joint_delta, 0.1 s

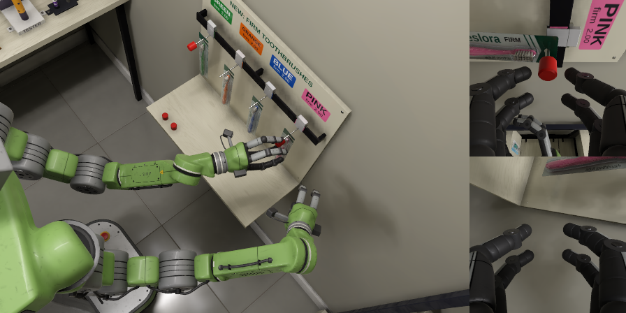R joints 36 13 62 51 86 -120 -8, 635 -388 261, 67 38 -64, 56 32 77, 36, tips 18 -26 147, 18 26 146, -18 26 147, -18 -26 147. L joints -45 17 31 74 -24 -42 -141, 647 -247 337, 90 -43 2, -2 -1 100, 36, tips 19 26 146, 18 -26 146, -18 -26 146, -18 26 147. Torso joints 742. Base. Camera 176 -468 1389, 32 24 -92, 76 -64 10

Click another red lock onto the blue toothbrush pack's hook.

R500500500500500500500499t500500500i500500500m500500500r500499500 L494490504510497493505501t500500500i500500500m500500500r500500500 B500500500
